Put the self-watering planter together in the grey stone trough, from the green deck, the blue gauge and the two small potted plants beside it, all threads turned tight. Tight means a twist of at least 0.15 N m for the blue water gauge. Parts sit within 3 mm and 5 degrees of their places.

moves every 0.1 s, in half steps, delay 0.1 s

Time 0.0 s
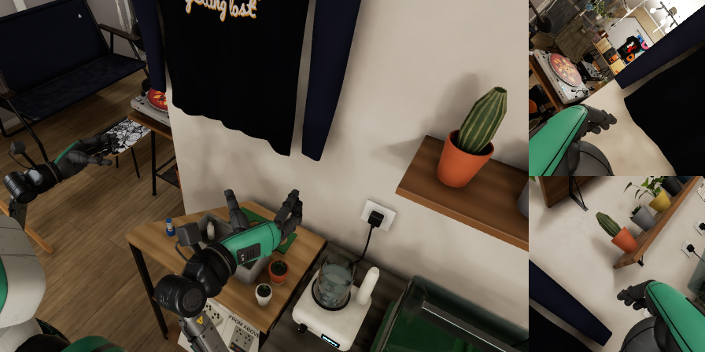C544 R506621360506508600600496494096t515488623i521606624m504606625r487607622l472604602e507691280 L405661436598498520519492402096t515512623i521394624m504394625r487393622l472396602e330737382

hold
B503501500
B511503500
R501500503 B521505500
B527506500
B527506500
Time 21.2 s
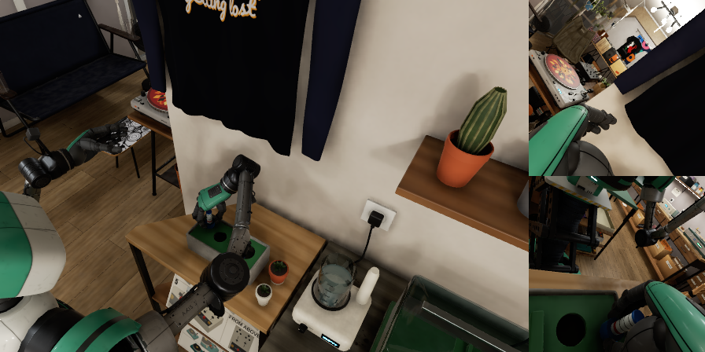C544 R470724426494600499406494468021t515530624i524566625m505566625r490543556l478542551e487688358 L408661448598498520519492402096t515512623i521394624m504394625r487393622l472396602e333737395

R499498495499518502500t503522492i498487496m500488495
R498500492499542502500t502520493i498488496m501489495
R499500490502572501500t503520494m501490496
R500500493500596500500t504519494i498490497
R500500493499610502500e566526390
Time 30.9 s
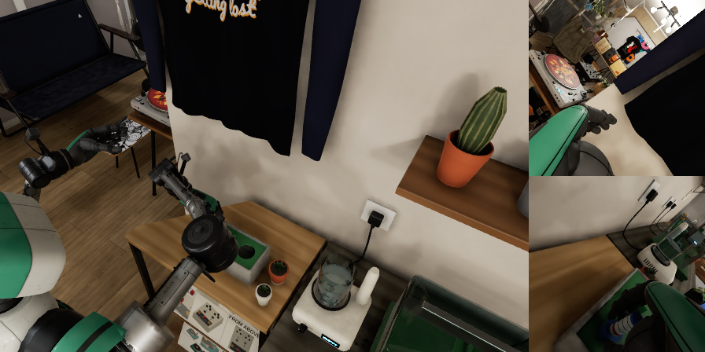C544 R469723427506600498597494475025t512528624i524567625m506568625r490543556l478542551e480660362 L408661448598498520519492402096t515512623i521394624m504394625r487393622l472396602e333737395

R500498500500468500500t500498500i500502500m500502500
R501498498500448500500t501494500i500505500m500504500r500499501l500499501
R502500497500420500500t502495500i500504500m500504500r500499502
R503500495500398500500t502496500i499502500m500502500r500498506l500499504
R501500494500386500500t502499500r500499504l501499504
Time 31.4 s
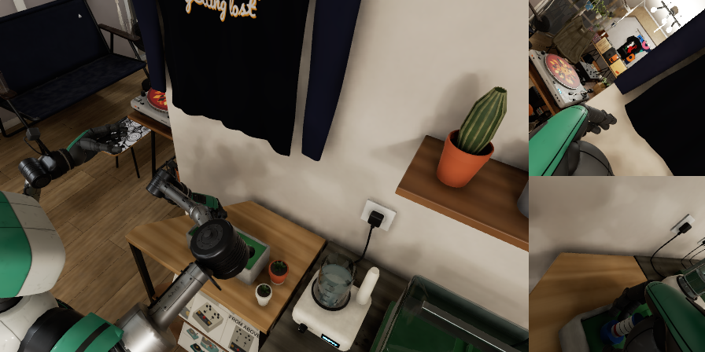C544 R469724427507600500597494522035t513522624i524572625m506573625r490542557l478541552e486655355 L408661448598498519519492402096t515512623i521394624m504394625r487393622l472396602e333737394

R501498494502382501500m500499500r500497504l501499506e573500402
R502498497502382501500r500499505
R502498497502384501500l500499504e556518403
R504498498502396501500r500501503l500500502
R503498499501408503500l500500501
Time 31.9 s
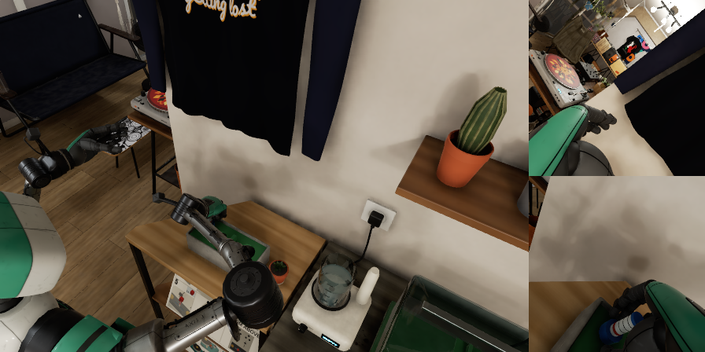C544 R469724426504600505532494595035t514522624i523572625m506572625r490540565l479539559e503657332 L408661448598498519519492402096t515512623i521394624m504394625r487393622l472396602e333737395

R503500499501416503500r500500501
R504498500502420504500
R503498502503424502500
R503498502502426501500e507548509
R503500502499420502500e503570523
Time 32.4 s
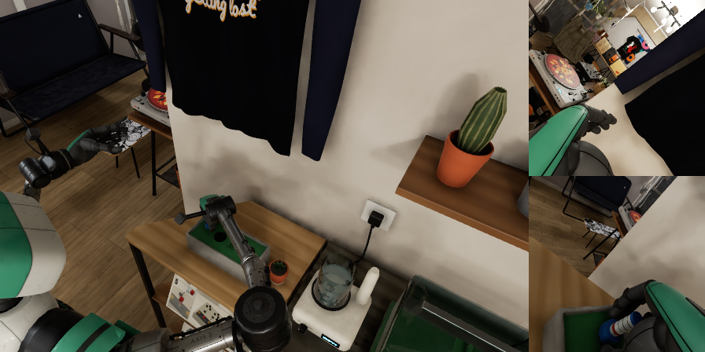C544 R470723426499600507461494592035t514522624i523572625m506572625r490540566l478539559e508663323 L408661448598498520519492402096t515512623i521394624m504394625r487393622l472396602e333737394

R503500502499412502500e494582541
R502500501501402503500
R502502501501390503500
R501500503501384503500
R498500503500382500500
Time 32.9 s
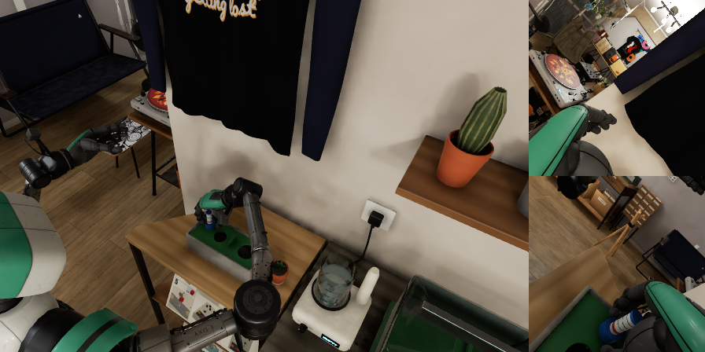C544 R470724426494600503405493531035t514522624i523572625m506572625r490540566l478539559e505678335 L408661448598499520519492402096t515512623i521394624m504394625r487393622l472396602e333737394

R497498501500406500500e428494597
R498498499498450499500
R501498498
hold
hold
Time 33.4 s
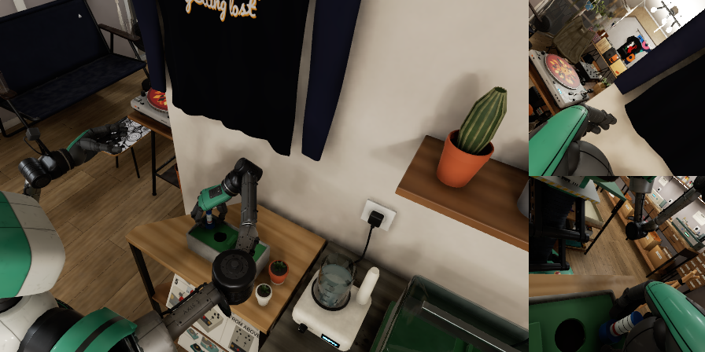C544 R470724426493600500403493479035t514522624i523572625m506572625r490540566l478539559e493679354 L408661448598498520519492402096t515512623i521394624m504394625r487393622l472396602e333737394

R500500500498502499500t501504500i500496500m500495500
R500500500500504500500
R501498498500510500500i500496500m500495500
R501498498500516500500t500503500i500496500m500498500
R501498498500530500500t500503500i500496500m500500499
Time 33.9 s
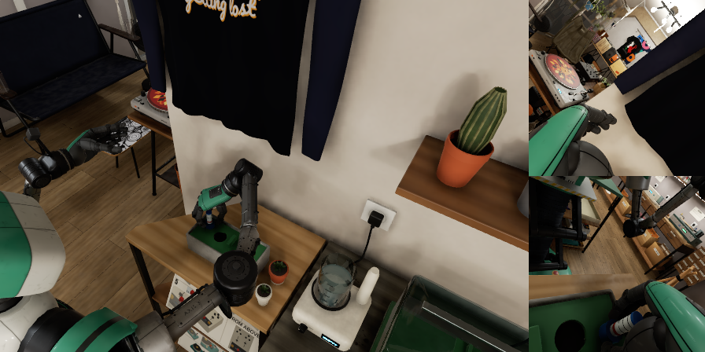C544 R470724426493600500402493483027t515526624i523568625m506568626r490540566l478539559e493679353 L408661448598498519519492402096t515512623i521394624m504394625r487393622l472396602e333737394

R501500498500548500500t500503500m500500499
R501500498500578500500t500499500i500499500m500498499e557496417
R501500498500602500500t502514496i499492498m500491497r500500498l500500499
R499500497500610500500t503529489i498484495m499484494r500500497l501500497
R499500497500608500500t504537483i497480492m499480491e537474411
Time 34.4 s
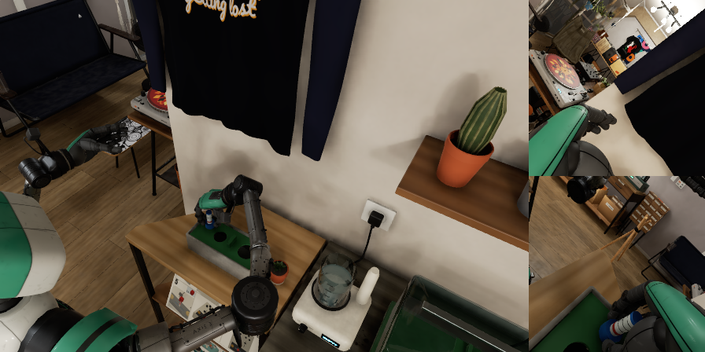C544 R470724426495600503410494544022t515529624i524566626m506567625r490540565l478539559e504679337 L408661448598498519519492402096t515512623i521394624m504394625r487393622l472396602e333737394

R498498499502600501500t504534485i497481493m499482492r500500497l501501497
R500498500502590501500t504532486m500482493r500500497
R500498500502584501500t504529488i497484494m500484494l500500498
R499500502500582500500t503526490i497486495m500486495r500500497l500500498
R497500501500584500500t502522492i498488496m500488495l500500498
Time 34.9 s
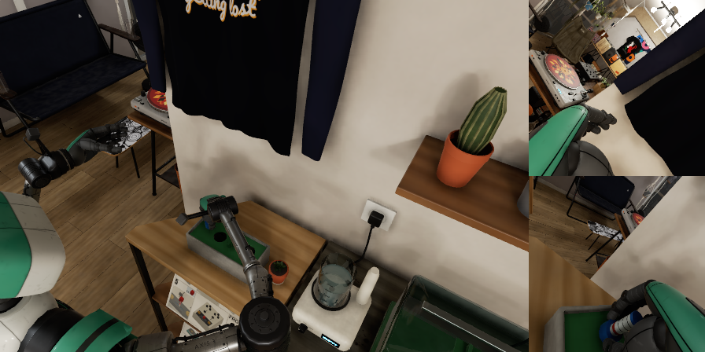C544 R470724426499600506471494596020t515530624i524565625m506566625r490540561l479540555e510672323 L408661448598498519519492402096t515512623i521394624m504394625r487393622l472396602e333737394

R497500501500586500500t501519494i498489497m500490496r500501497l500501498
R499500502500598500500t501517495i498490497l500501498
R499500502498612499500t501516496m500491497
R498500503499618497500t501515496i498491498r499501499l500501498e455490599
R498500503499620497500i498492498m500492497
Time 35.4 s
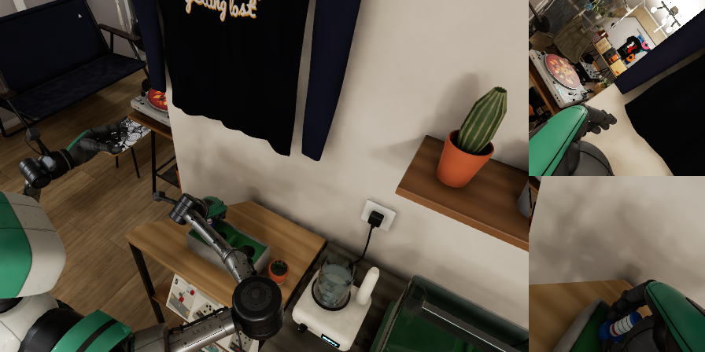C544 R469724426504600505554494584022t515529624i524565625m507566625r490541557l478541552e506669332 L408661448598498520519492402096t515512623i521394624m504394625r487393622l472396602e333737394

R500500504498620499500e429496607
R498500503498620499500t502515496i499493498r500501499e421490597
R498502503497620498500m499493498e407464589
R499500502497612498500i499494498r500502499e404450575
R499498502498572499500e433462546
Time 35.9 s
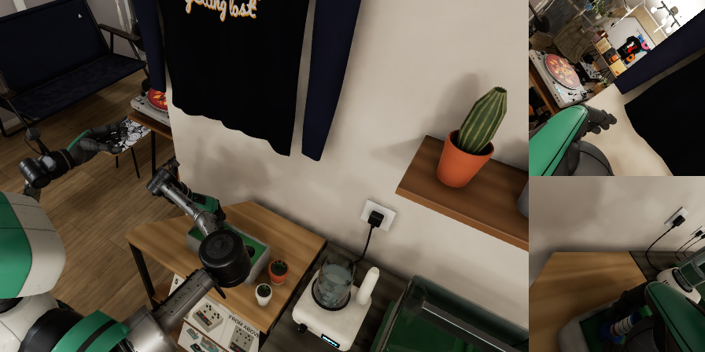C544 R469724427507600499600493495022t514528624i524564625m506566625r490542556l478542551e488665356 L408661448598498520519492402096t515512623i521394624m504394625r487393622l472396602e333737394

R499498502500530500500
hold
R498500499499500502500
Rt502511497i499494499m500494498
R498500499500498500500t500504499i500498499m500498499
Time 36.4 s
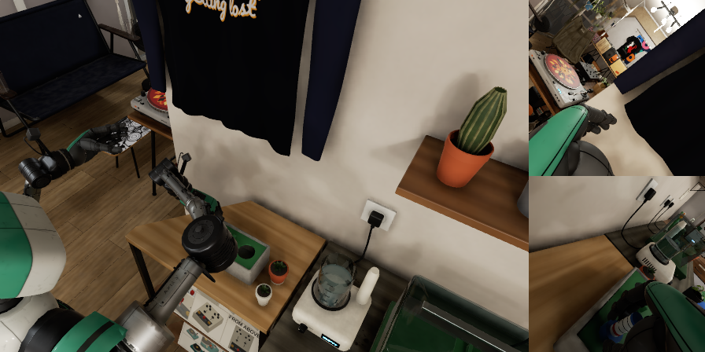C544 R469724427506600498596493473022t514529624i524565625m506566626r490543556l478542550e480660362 L408661448598498520519492402096t515512623i521394624m504394625r487393622l472396602e333737394

R498500499500496500500t500499500i500501500m500501500e496486500
R498500499500492500500t500498500m500501500e495478497
R497500498500484500500t500498500i500502500m500502500e501482494
R498498499500468500500t500497500i500502500m500502500
R501500498500448500500t500495500i500504500m500505500r500499501l500499501
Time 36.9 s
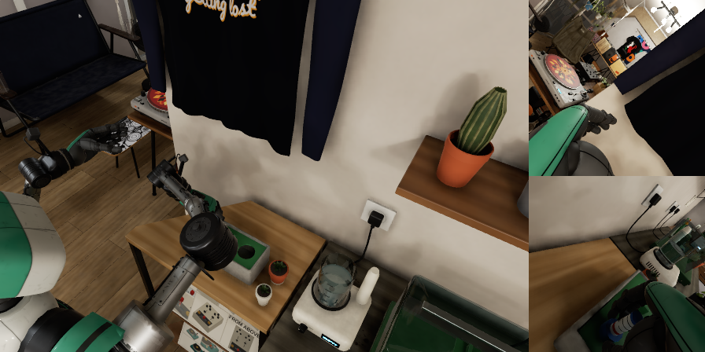C544 R469724427507600498598493481027t514526624i524568626m506569626r490543556l478542550e480657361 L408661448598498519519492402096t515512623i521394624m504394625r487393622l472396602e333737394

R502500497499420502500i499504500r500500503l501497503
R503500495499396502500r500499504l500499504
R503498495502384501500i500501500m501500500r500498507l500499503e578492409
R500498496502382501500l500500505
R500498496502382501500r500500503e569512397
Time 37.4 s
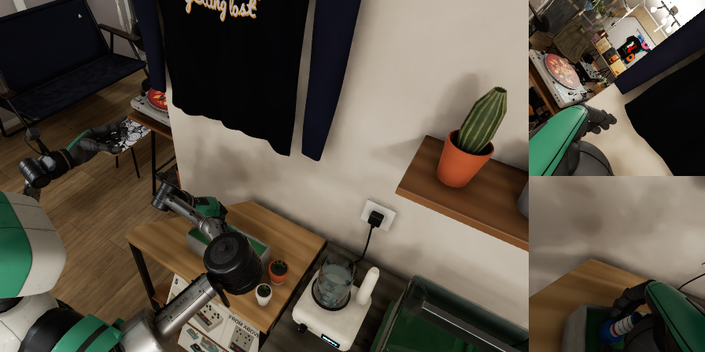C544 R469724427506600503581493559035t514522624i524572626m506573626r490541562l478540555e494654347 L408661448598498519519492402096t515512623i521394624m504394625r487393622l472396602e333737394

R502500497502384501500r500500502l501500504
R504498498501396503500r500500502e541520420
R504498498501408503500
R504498500502416504500r500499501
R504500500502422504500
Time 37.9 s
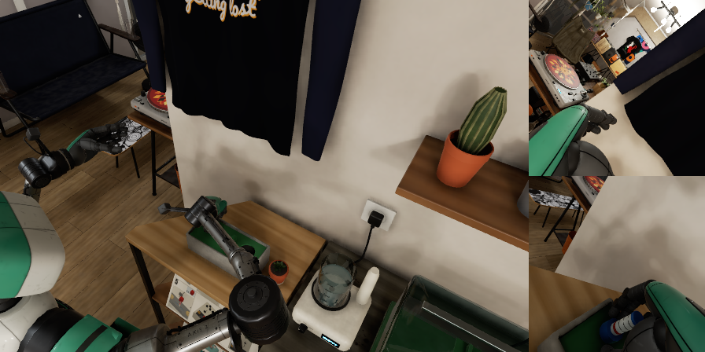C544 R469724426502600506501494600035t514522624i524572626m507572626r490541565l479539559e506658326 L408661448598498519519492402096t515512623i521394624m504394625r487393622l472396602e332736394

R505498503502426501500
R504496505502426501500e508550507
R502498504501420503500e505570519
R503500502501412503500e496582537
R503498502501404503500
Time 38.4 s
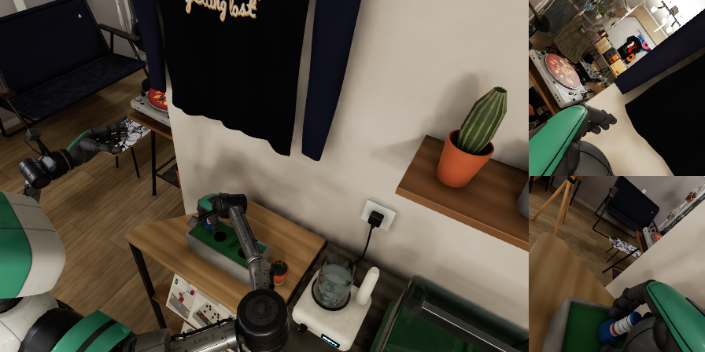C544 R470724426497600505437494577035t514522624i524572626m507572626r490540566l479539559e509669325 L408661448598499520519492402096t515512623i521394624m504394625r487393622l472396602e333737394

R503500499499394502500
R500500500500386500500
R499500502500382500500
R499500502499402502500
R497498501499446502500
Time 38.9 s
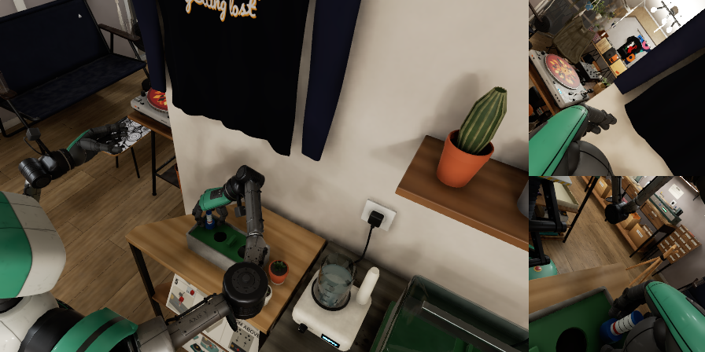C544 R470724426493600501400493493035t514522624i524572626m507572626r490540566l479539559e499679346 L408661448598499520519492402096t515512623i521394624m504394625r487393622l472396602e333737394

R498498499498482499500
hold
R501500498
Rt501504501i500494500m500494500
R502500501501504498500e505492496
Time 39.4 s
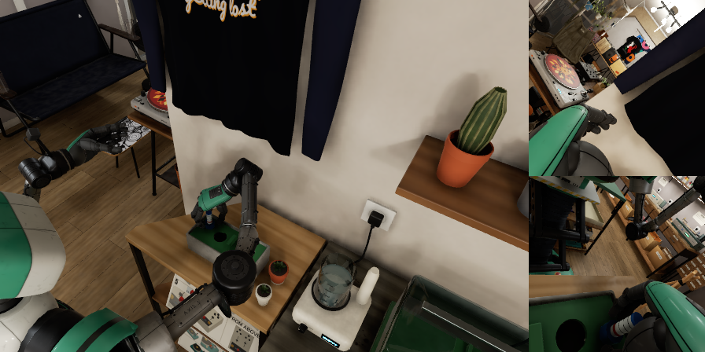C544 R470724426493600499403493478035t514522624i524572626m507572626r490540566l479539559e492680354 L408661448598498520519492402096t515512623i521394624m504394625r487393622l472396602e333737394

R503500499501508498500t501505500i500494500m500494500
R501498498500510500500t500502499i499499499m500498499
R501500498499520502500t501508498i499495499m500495498r500500499
R501500498500536500500t501517495i498491497m499490496r500500497l500500498
R501498498500560500500t503528490i498486496m499485494
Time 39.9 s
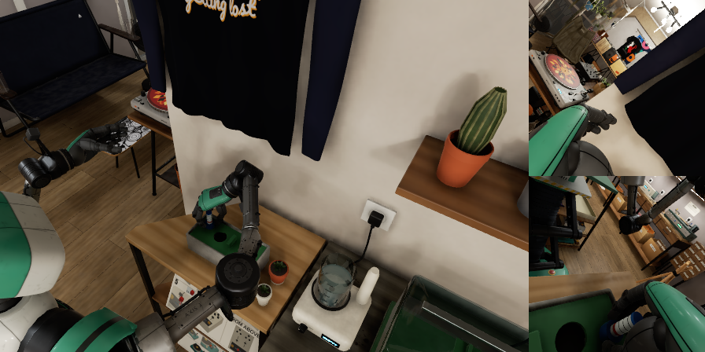C544 R470724426493600500401493490024t515528624i524566625m507568626r490540565l479539559e495679351 L408661448598498519519492402096t515512623i521394624m504394625r487393622l472396602e333737394

R501498498500590500500t504533486i498482494m499481492r500500497l501500497e560494408
R501498498500608500500i498483494m499483492r500500497
R499498497500610500500t503530487m499482492l501501498
R498498499502604501500t502527489i497484495m500484493r500500497l500500498e531470421
R498498499502596501500t502524491i497485495m500485494l500500498
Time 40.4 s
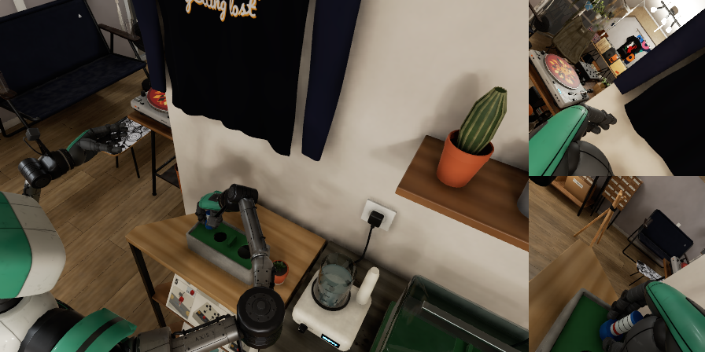C544 R470724426496600504425495565020t516530623i524565625m505566625r490540561l479540555e507677331 L408661448598498519519492402096t515512623i521394624m504394625r487393622l472396602e333737394

R500498500502588501500t501522492i497487496m500487495r500501497l500500498
R500498500500584500500t501519494i498489497m500489496l500501498
R498500499500582500500t500517494r500501498l500501498
R497500501500584500500t500516495i499489497m500490496r500501498l500501498
R497500501500592500500i498490497
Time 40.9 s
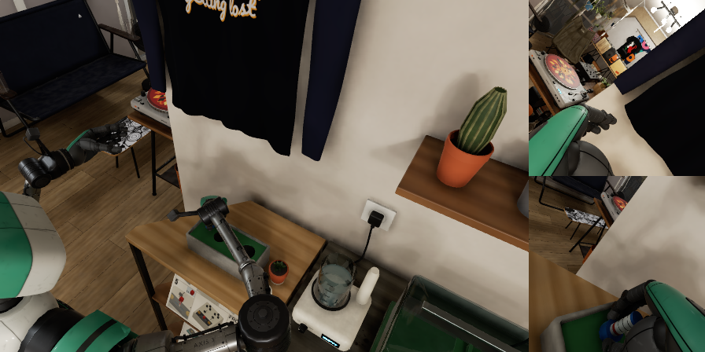C544 R470724426500600506491494599022t516529624i524565625m507567625r490541557l479541552e509670322 L408661448598498520519492402096t515512623i521394624m504394625r487393622l472396602e333737395

R497500501498604499500r499501499l500501499
R499500502498614499500t500518495r499502499
R499500502499620497500t501519494i498489497m499489496
R499500502499620497500t501521493m499489496e436496606
R499500502498620499500t501522493
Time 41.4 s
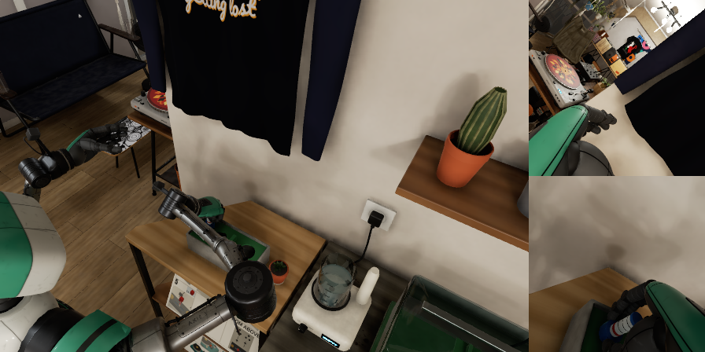C544 R469724427505600504576493564022t515529624i524565625m506566625r490543556l478542551e502668339 L408661448598498520519492402096t515512623i521394624m504394625r487393622l472396602e333737395

R497500501498618499500e416480594
R497502501497618498500e403452584
R497498501498598496500t501520494e411448563
R497498501498554499500
Rt500518495i498490497m500490497
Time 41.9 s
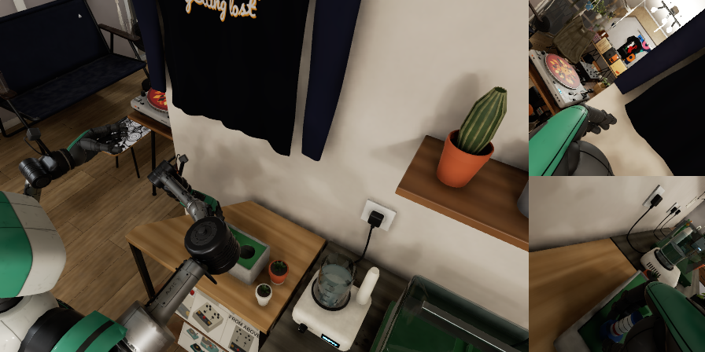C544 R469724427507600497596492475021t515529624i524565625m506566626r490543556l478542551e482661361 L408661449598498520519492402096t515512623i521394624m504394625r487393622l472396602e333737395

R499500497502500501500t501517495m500490496
Rt501516495
Rt500515495i499491497m500491496
Rt500509498i499495499m500495499
R497500501499496502500t500501500i500499500m500499500e496488500
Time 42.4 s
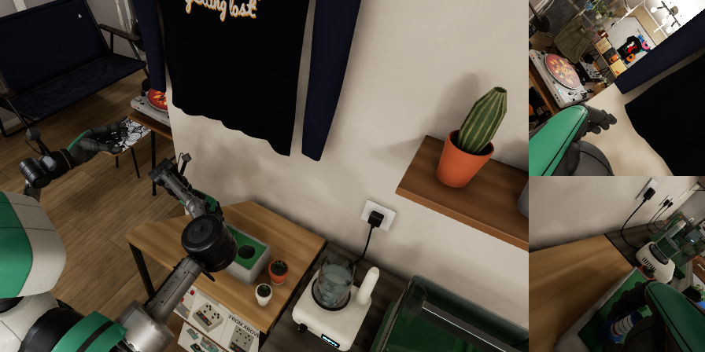C544 R469724427507600498596493472022t515529624i524565625m506566625r490543556l478542551e480660362 L408661448598498520519492402096t515512623i521394624m504394625r487393622l472396602e333737394

R499498502499492502500t500499500i500501500m500501500e494480499
R499500502500488500500t500499500i500501500m500501500e498482496
R500500500500478500500t500498500i500502500m500502500
R500500500500460500500t500497500i500502500m500502500
R501498498502436501500t500495500i499505500m500505499r500499502l500499501e540478461
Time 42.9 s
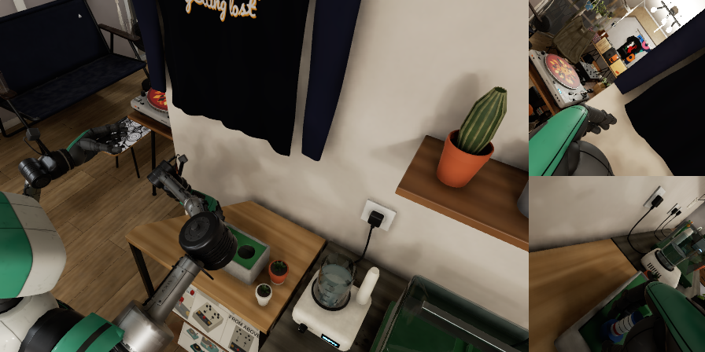C544 R469724427507600498598493484027t515527624i524568626m506569626r490543556l478542551e480657361 L408661448598498519519492402096t515512623i521394624m504394625r487393622l472396602e333737395

R502500497501410503500r500498506l501498505
R501498494502390501500t500497500m500502499r500499504l500499503
R502500492500382500500r500497504l501499505
R503498495502382501500m500499500r500498504l501499504e574508400
R502500497501382503500l501499504
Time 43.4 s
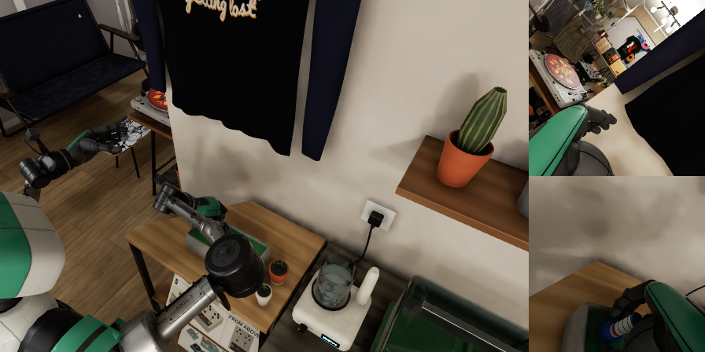C544 R469724427506600503575493565036t515522624i523573626m506573625r490540561l478540556e495653345 L408661448598498519519492402096t515512623i521394624m504394625r487393622l472396602e333737394

R502498497502388501500e553524408
R504500498502400501500i500499500r500500502
R503500499501410503500r500501501l500500501
R504498500501418503500r500501501e514518469
R504498500502424504500r500501501 Le500500500
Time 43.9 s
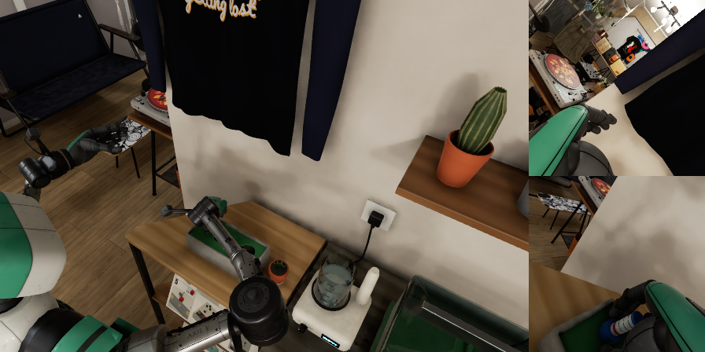C544 R469724426501600505495495600035t515522624i523572626m506572625r490540565l479539559e506659325 L408661448598498519519492402096t515512623i521394624m504394625r487393622l472396602e333737395

R503496502503426502500
R503502502501424503500e509568512
R504496505501418503500e502580527
R504502500501410503500e492580544
R503500499502400501500
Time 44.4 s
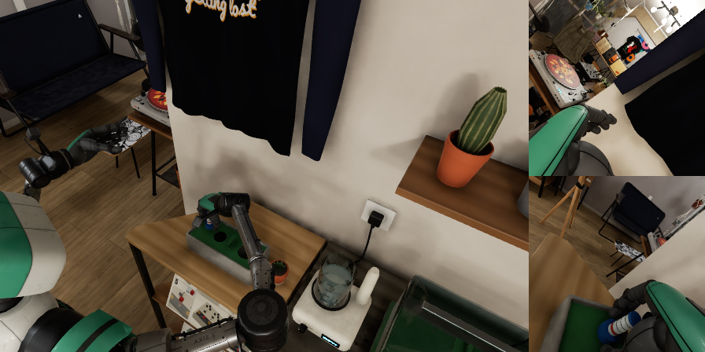C544 R470724426497600505432494573035t515522624i523572626m506572625r490540566l479539560e509671326 L408661448598499520519492402096t515512623i521394624m504394625r487393622l472396602e333737394

R502500501500390500500
R499498502500384500500
R499502502499384502500e419502619
R498500499499418502500
R498496499498464499500
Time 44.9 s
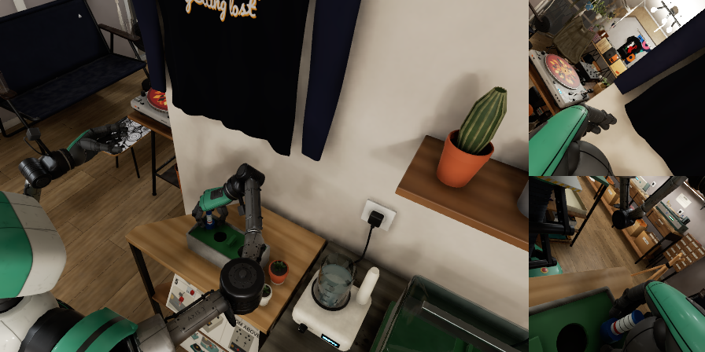C544 R470724426492600501401492486035t515522624i523572626m506572625r490540566l479539560e497679348 L408661448598499520519492402096t515512623i521394624m504394625r487393622l472396602e333737395

hold
hold
hold
R499500502
R499500502t500504500i500495500m500496500
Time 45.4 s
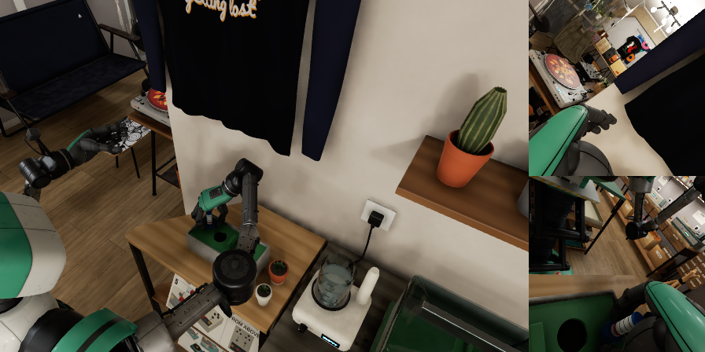C544 R470724426493600499402493479035t515522624i523572626m506572625r490540566l479539560e493678353 L408661448598498520519492402096t515512623i521394624m504394625r487393622l472396602e333737394

R499500502500502500500i500494500m500495500
R499500502500504500500t500504500i500494500
R499500502500510500500t500504500i500499499m500495500
R500500500500520500500t500504500
R500500500500534500500t500502499i500496499m500499499
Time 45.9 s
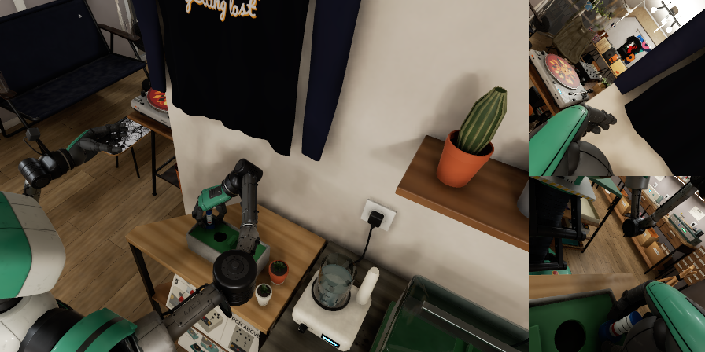C544 R470724426493600500402493484026t515527624i524568626m506567626r490540566l479539560e493679353 L408661448598498519519492402096t515512623i521394624m504394625r487393622l472396602e333737394

R501500498500556500500t502517495i499488497m500492496r500500498l500500498
R501500498500586500500t503529489i498482495m499486494r500500497l501500497e560494412
R501498498500608500500t505537483i497479493m499482492
R499498497500612500500t505536484r500500497l501501497
R497498498502608501500t505534485i496479493m500484494r500500497e532464419
